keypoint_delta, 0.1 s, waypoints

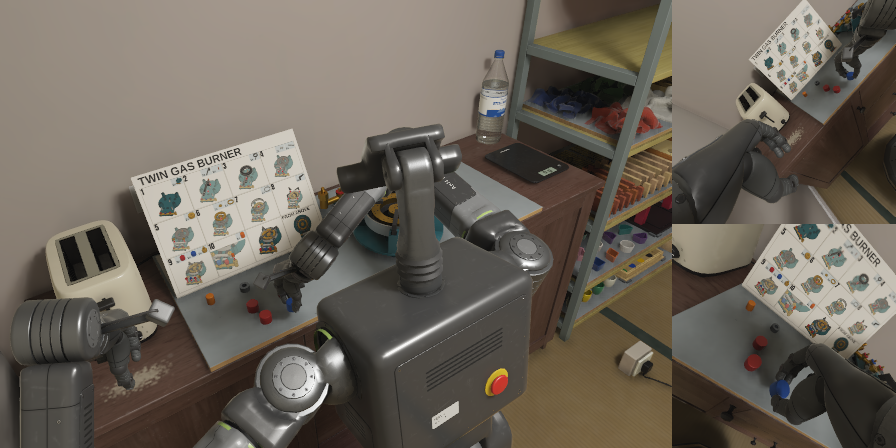R -139 781 798, 0 100 0, -53 0 85, 21, tips 15 28 124, 23 63 125, 6 65 125, -10 40 61, -20 39 55. L -335 589 477, 0 100 0, 29 0 -96, 34, tips 15 -23 124, 23 -71 126, 6 -71 126, -10 -40 66, -22 -39 60. Base. Camera 847, -3 59 81, 100 5 0

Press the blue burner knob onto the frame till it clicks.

R500497501492500512508500486t501509498i499496499m500495498r500500497l500501498 L499500499503500496501500505t500501500r500500500l500500500 B500500500
